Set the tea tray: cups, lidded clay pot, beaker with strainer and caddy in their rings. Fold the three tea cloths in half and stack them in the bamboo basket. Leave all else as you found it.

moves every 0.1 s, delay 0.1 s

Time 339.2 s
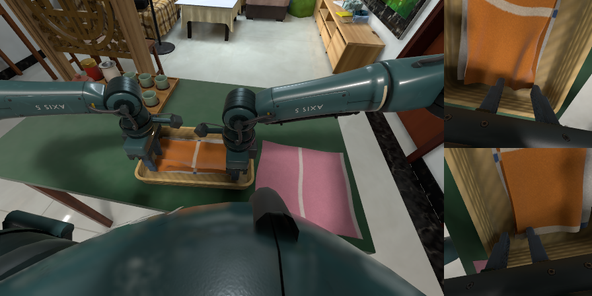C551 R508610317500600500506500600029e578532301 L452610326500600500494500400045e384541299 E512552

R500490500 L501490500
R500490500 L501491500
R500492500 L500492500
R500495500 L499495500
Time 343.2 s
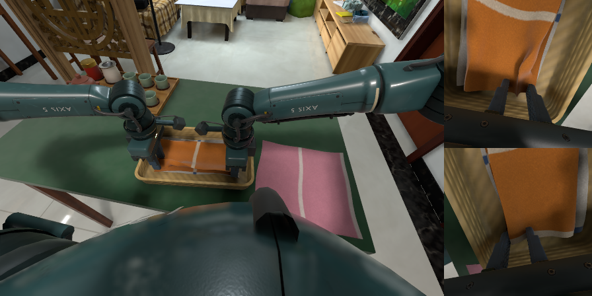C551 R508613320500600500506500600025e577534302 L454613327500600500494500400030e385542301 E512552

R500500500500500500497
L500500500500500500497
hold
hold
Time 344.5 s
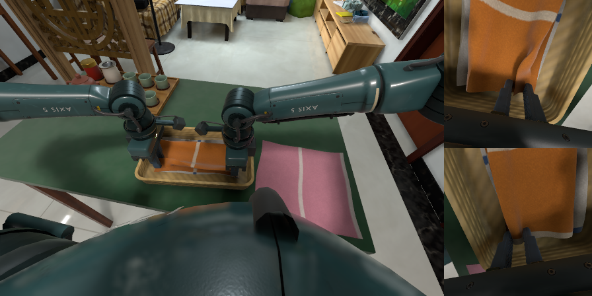C551 R508613320500600500506500600017e577534302 L454613327500600500494500400021e385542301 E512552

L500500500500500500497
R500500500500500500497
L500500500500500500497
hold
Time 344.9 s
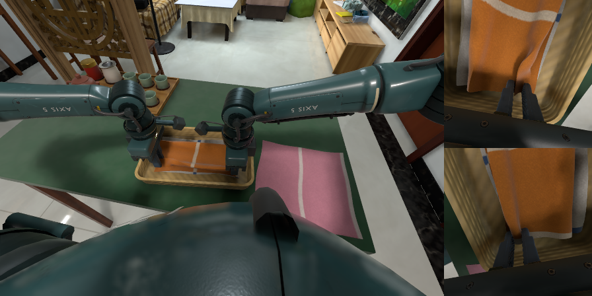C551 R508613320500600500506500600014e577534302 L454613327500600500494500400012e385542301 E512552

L500500500500500500497
hold
L500500500500500500497
hold
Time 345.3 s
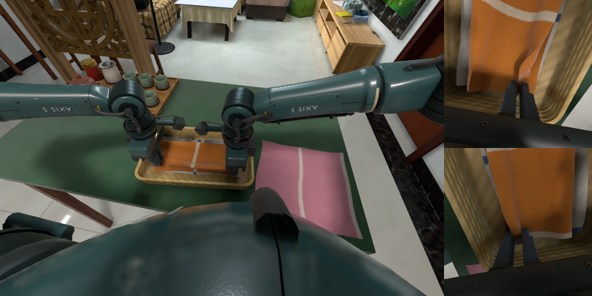C551 R508613320500600500506500600014e577534302 L454613327500600500494500400007e385542301 E512552

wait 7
R500499501 L500499500
R501497502 L500497501
R501494503 L499494502
R501491505 L499491503
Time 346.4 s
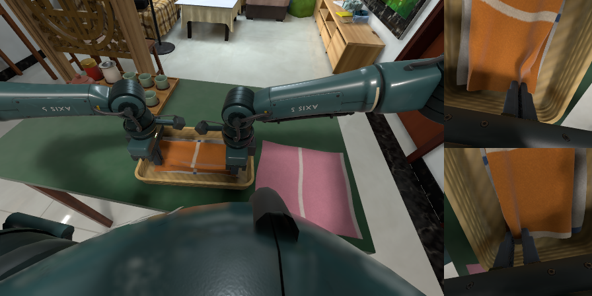C551 R508612320500600500506500600014e577534302 L454613327500600500494500400003e385542300 E512552

R500489507500501500500 L499488503
R500488507 L499487504
R500488507 L500487505500500501500
R501487509 L500487506
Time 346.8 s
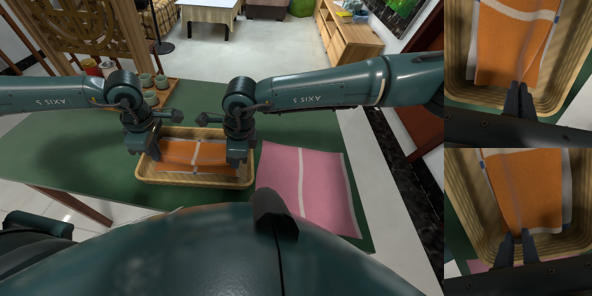C551 R508607323500600500507500600014e577531301 L453607328500600500494500400003e385540300 E512552

R501488510 L500487507e501493503
R501488510 L500488508e501493502
R500489508 L500490508e501496501
R500491507 L500492506e501498501
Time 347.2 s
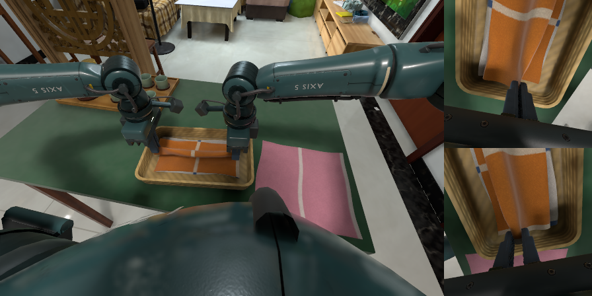C551 R509603326500600500507500600014e577530301 L453603331500600500494500400003e385539301 E512552

R500494505 L500494504e501497501
R501496504 L500496503
hold
hold
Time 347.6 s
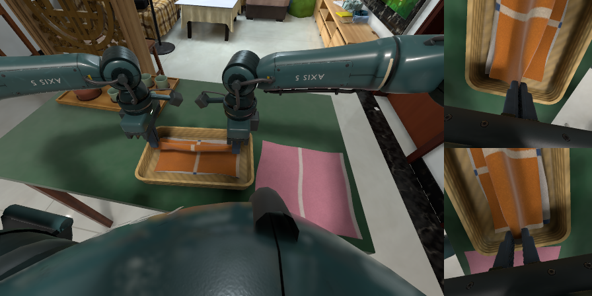C551 R509600329500600500507500600014e577529301 L453600333500600500494500400003e386538302 E512552

R500500500
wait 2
R500500500499500500500 L500500500499500500500
R500501499497500500500 L499500499497500500500
R500501498494500500500 L499501498494500500500
R500502498491500501500 L500501498492500500500
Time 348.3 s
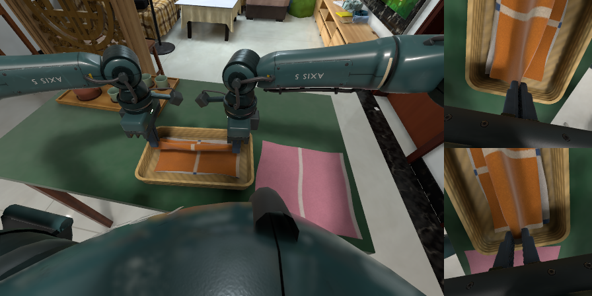C551 R509600329500600498507502600014e577529301 L453600333500600498494498400003e386538302 E512552

R500502498489500501500 L500501497490500501500
R500502497488500501500 L500502496488500501500
R499502496488500501497 L500502496487500501500
R500502496488500501500 L499502497487500501500
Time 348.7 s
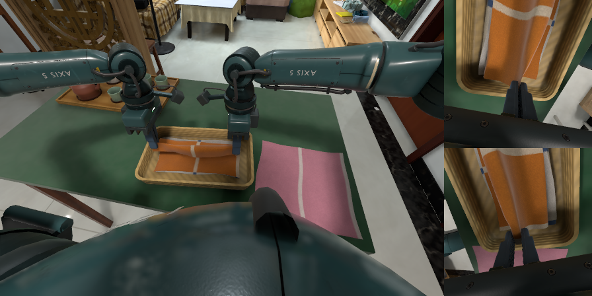C551 R509601328499599483507517598013e575533302 L453601332499599484494484402003e389538304 E512552

R500501497488499500500 L500501497487500500500
R500501497487499500500 L500501496487500500500
R500502497487500501500 L500501496488500501500
R500502497488500501500 L499501497488500501500
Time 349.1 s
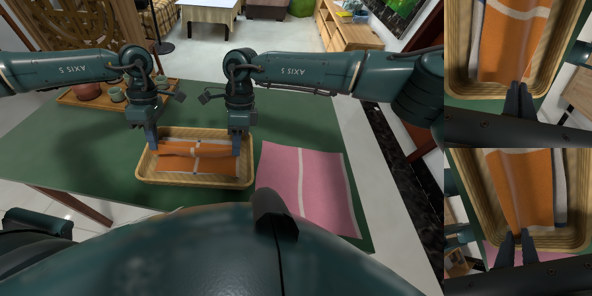C551 R509601326498594465506535594012e571537303 L453601330498594465494465406003e392540308 E512552

R500501497489500501500 L500501497489500501500
R500500497490500501500 L500501497490500501500
R500500498493500500500 L500500498493500500500
R500501499496500500500 L499500499496500500500
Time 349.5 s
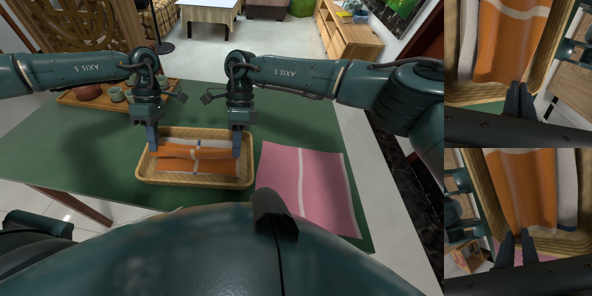C551 R509602325496587450505550587012e567542304 L453602329497587450494450413003e396541311 E512552

hold
hold
hold
hold
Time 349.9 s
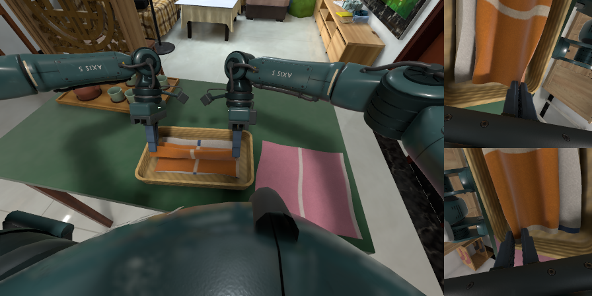C551 R509602325496585447505553585012e565543304 L453602328497585447494447415003e396542312 E512552

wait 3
L500500499
R500500498 L500500498
R500501496 L500501496
R500501494500500499500 L500501494
R500501492 L500502492
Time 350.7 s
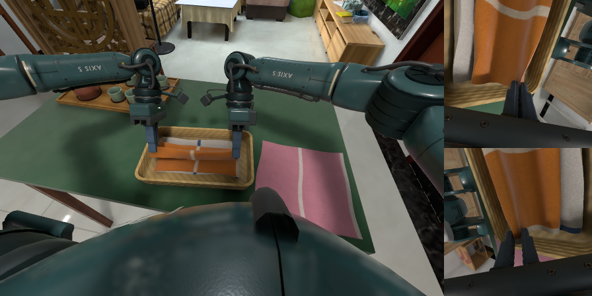C551 R509602324496585447505553585012e566543304 L453602328497585448494448415003e396542311 E512552

R500501491 L500502491499500501500
R500502492 L500502491
R500503492 L500502491
R500504491 L500504491
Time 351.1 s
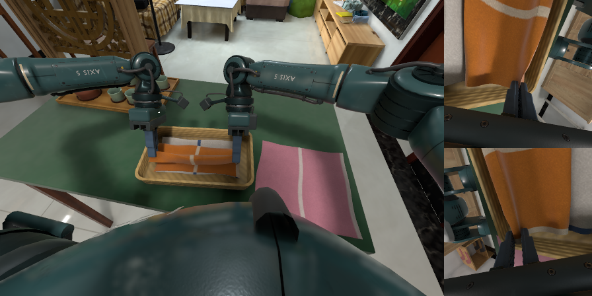C551 R509603321497585447506553585012e568543304 L453603324496585447495447415003e395542311 E512552

R500504492501500500500 L500505492
R500506496503500500500e504496499 L500507496503500499500e495497497
R500508500506500500500 L500508500506500499500
R500509503508500500500 L500509503509500499500
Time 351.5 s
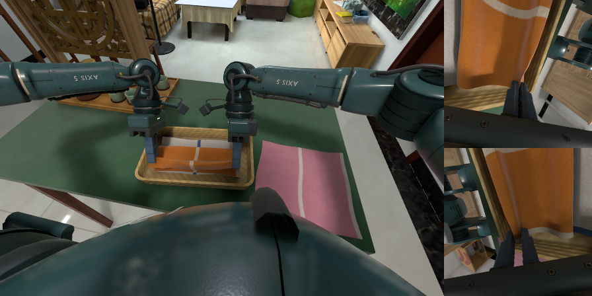C551 R509605318497586449506551586012e570542303 L453605321496586448495448415003e394542309 E512552

R500509505510500499500 L500509505510500500500
R500508506511500499500 L500508505511500499500
R500506506512500500500 L500506505511500499500
R500505505512500500500 L500505504512500499500
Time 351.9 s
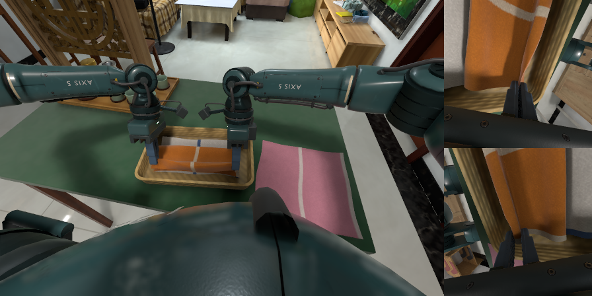C551 R509608319498592461506539592012e572540303 L453608323497592461494461408003e391541307 E512552

R500505504511500499500 L501504504512500499500
R500504504511500499500 L500504503512500499500
R500503504512500499500 L500504503512500499500
R501503504512500500500 L500503502511500500500
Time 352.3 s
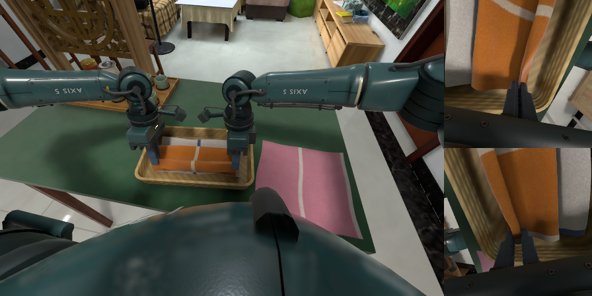C551 R509610321499597477507523597012e575537302 L453610325499597477494477403003e388541304 E512552

R501503504511500500500 L500503502511500500500
R500503504510500499500 L500503503510500499500
R500502503509500499500 L500503502509500499500
R500501502507500499500 L500502501506500500500
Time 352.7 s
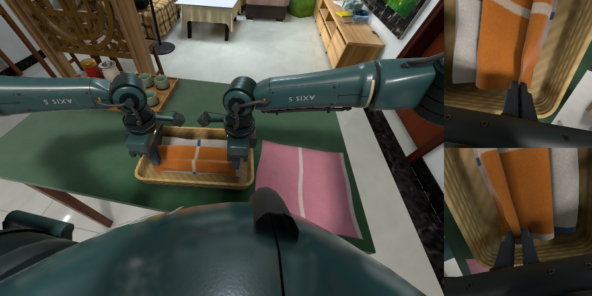C551 R509611323500600495507505600012e576534302 L453611326500600495493495400003e385541301 E512552

R500501501504500500500 L500501501504500500500
hold
hold
hold
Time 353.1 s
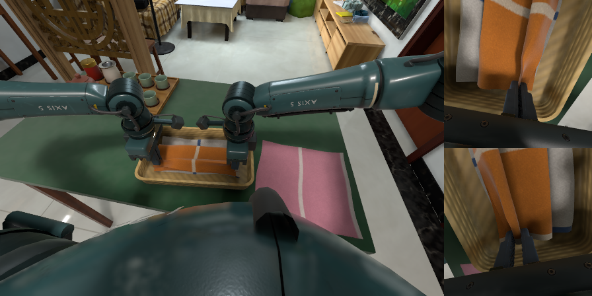C551 R509612323500600500507500600012e576533302 L453612326500600500493500400003e385542300 E512552

hold
R500501500 L500501500
R500502500 L500502500
R500503500 L500503500
R500503500 L500504500
R500503500 L500504500
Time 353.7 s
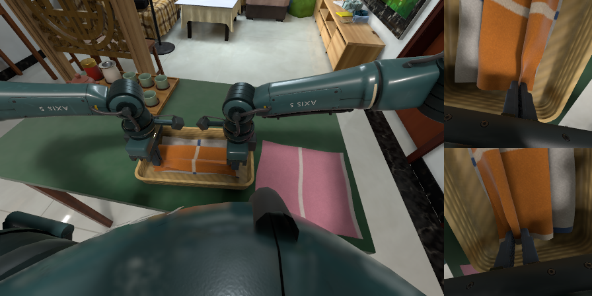C551 R509612323500600500507500600012e576534302 L453612326500600500493500400003e385542300 E512552

L500503500
R500502500
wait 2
R500502500500499500523 L500502500500500500523
hold
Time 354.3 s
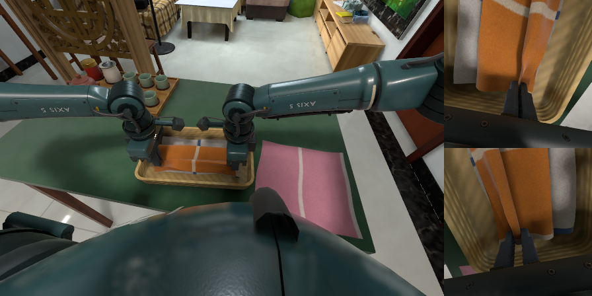C551 R509613324500600500507500600014e576534302 L453613326500600500493500400003e385542300 E512552

hold
L499502499
hold
hold
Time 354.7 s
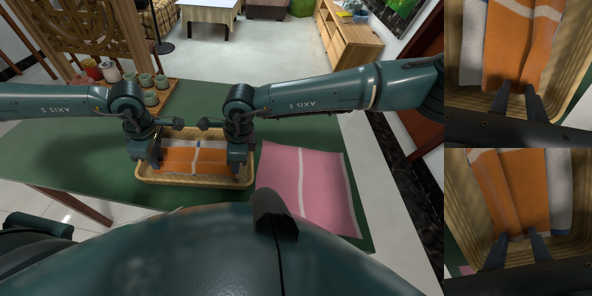C551 R509613324500600500506500600035e576534302 L453613326500600500493500400025e385542300 E512552

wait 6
R500502499500500500497 L500502499500500500497
hold
hold
R500502500500500500497 L499502499499500500497
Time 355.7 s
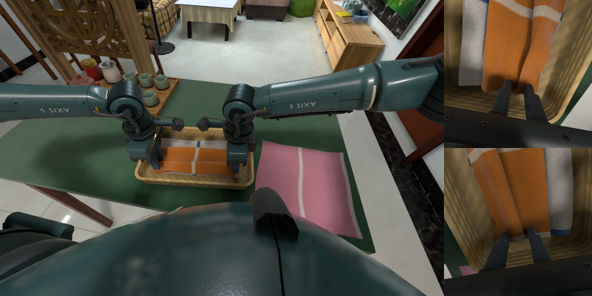C551 R509613323500600500506500600032e576534302 L453613326500600501493501400022e385542300 E512552

hold
R501502500500500500497 L499502500500500500497
hold
R500502500500500500497 L500502500
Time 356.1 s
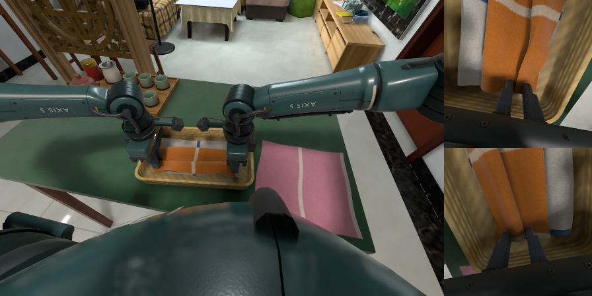C551 R509613323500600500506500600027e577534302 L453613326501600500493500400017e384542300 E512552

hold
R500502501500500500497
hold
hold
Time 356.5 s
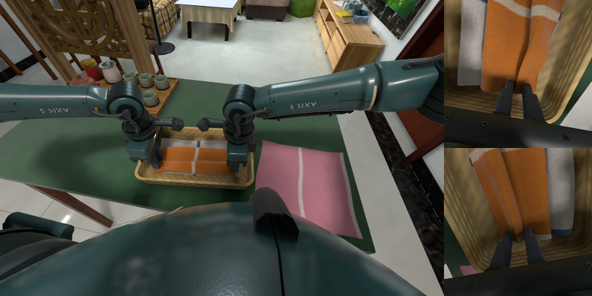C551 R509613323500600500506500600021e577534302 L453613326500600500493500400017e384542300 E512552

hold
R501502500 L499502499
R501502499 L499502498
R500502498 L500502498
R500502498 L500502498
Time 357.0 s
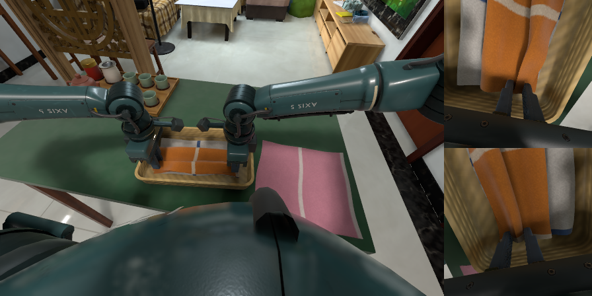C551 R509613323500600500506500600021e577534302 L453613326501600500493500400016e384542300 E512552

hold
L499502498
hold
hold
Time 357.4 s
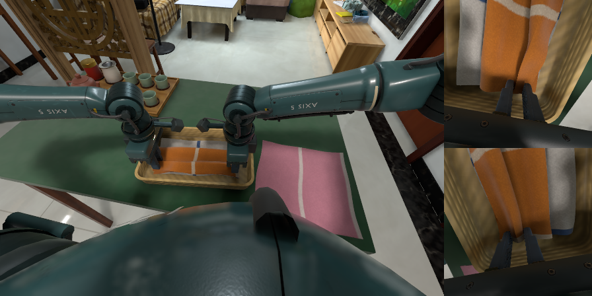C551 R509613323500600500506500600021e577534302 L453613325500600500493501400016e384542300 E512552

hold
R500502499500500500497
R500502499500500500508
R501502499500500499497
hold
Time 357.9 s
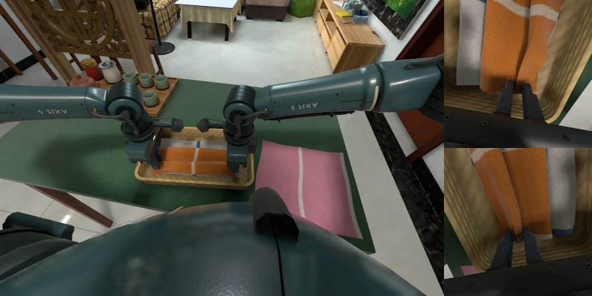C551 R509613322499600500506500600019e577534302 L453613325501600501493501400016e384542299 E512552

R500502499499500500497
hold
R500502499500500500497
hold
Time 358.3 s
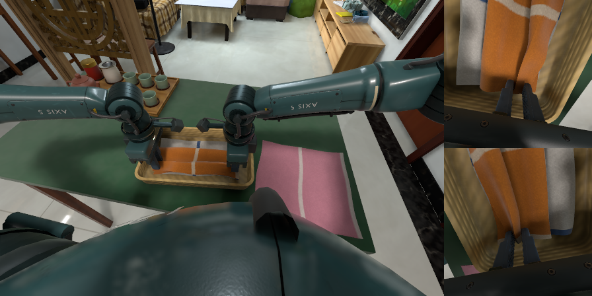C551 R509613322500600500506500600012e577534302 L453613325501600500493501400016e384542299 E512552

R501503499500500500497
hold
R500503499
hold
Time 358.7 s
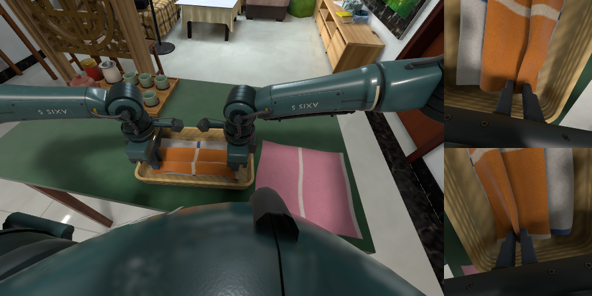C551 R509613322499600500507500600010e577534302 L453613325500600500493500400016e384542299 E512552

L500501499
L500500499
R501503498 L500499499
L500498498
R500503497 L500498497
L499498497
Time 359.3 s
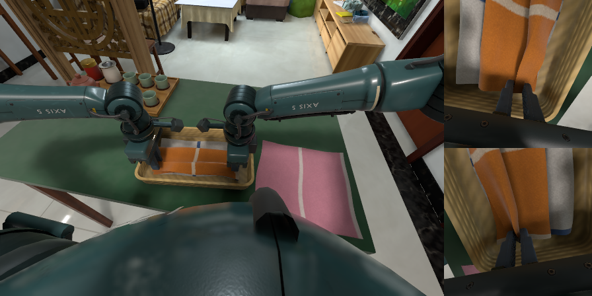C551 R509613322499600500507500600010e577534302 L453612324500600500493500400016e384542299 E512552

R500503497 L499497498
L500497498
R501503498 L500498498
R501503497 L500499498
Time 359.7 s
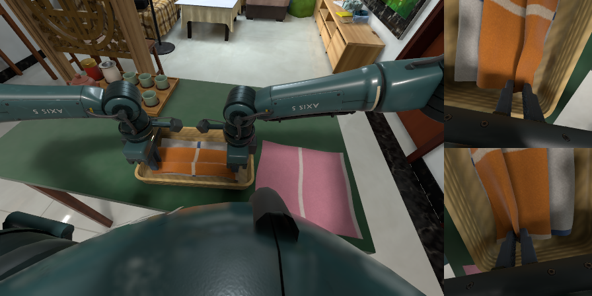C551 R509613321499600501507500600010e577534302 L453611323500600500493500400016e383542299 E512552

R500503497 L500501498
L500502499
R500503498 L500504500
L500504500
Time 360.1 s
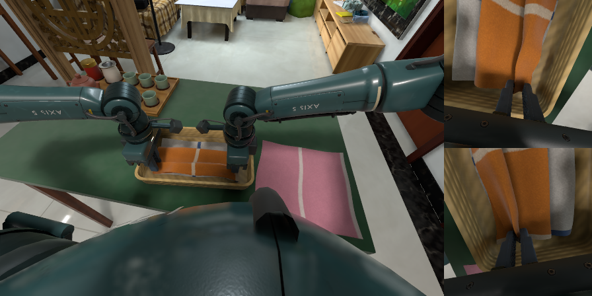C551 R509613321500600501507499600010e577534302 L453612323500600500493500400016e383542298 E512552

R500503497 L500503500
hold
hold
hold
L500501500500500500497
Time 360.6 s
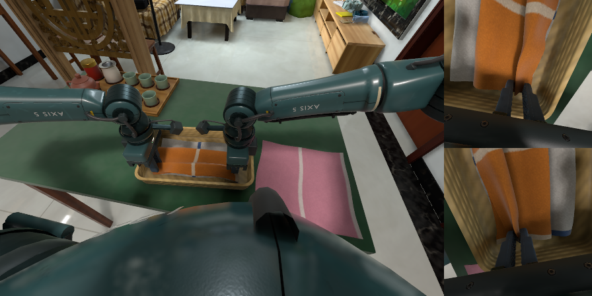C551 R509613321500600501507499600010e577534302 L453613323500600500493500400016e383542299 E512552

R501503499
R501503500 L500500500500500500497
hold
L500500501500500500497
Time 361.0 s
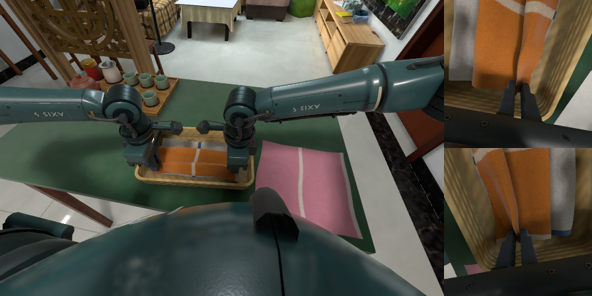C551 R509613321499600500506500600010e578534302 L453613323500600500493500400011e384542299 E512552

hold
L500500500500500500497
hold
hold
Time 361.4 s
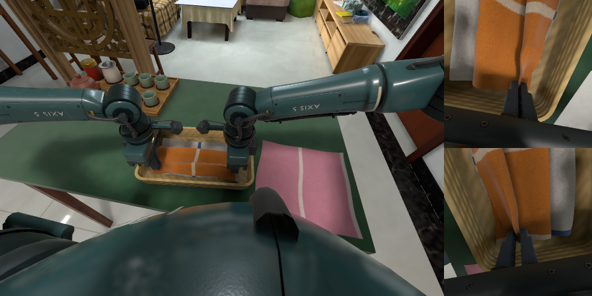C551 R509613321499600500506500600010e578534302 L453613323500600500493500400002e383542299 E512552

hold
R500503500
R500503501 L500501500500500500508
R501503503
R501503504 L500501501
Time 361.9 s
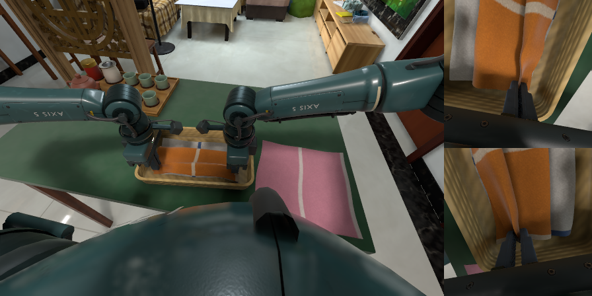C551 R509613321499600500506500600010e577534302 L453613323500600500493500400003e383542299 E512552

R501502505
R501502506
R501502505
R500502505
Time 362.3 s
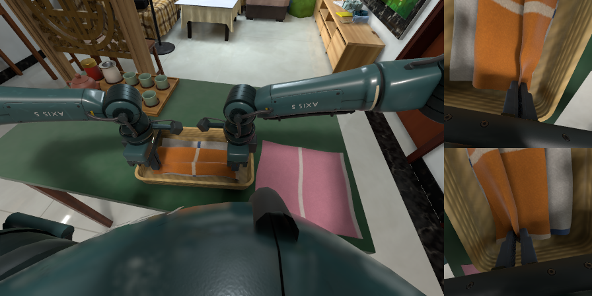C551 R509613323499600500506500600010e577534302 L453613323500600500493500400003e384542299 E512552

hold
R500502503
hold
hold
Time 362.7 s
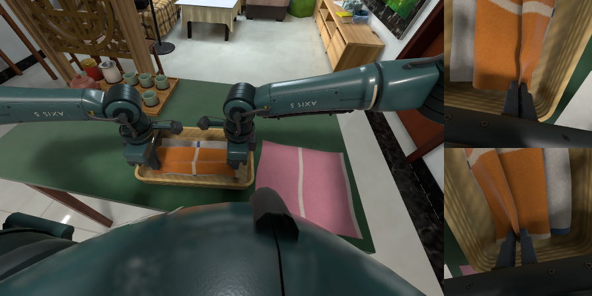C551 R509613324500600500506500600009e577534302 L453613323500600500493500400003e384542299 E512552

hold
hold
hold
L500501501
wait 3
R501501501500500499497 L500499501
R501499501 L500497502
R501495502 L501493503
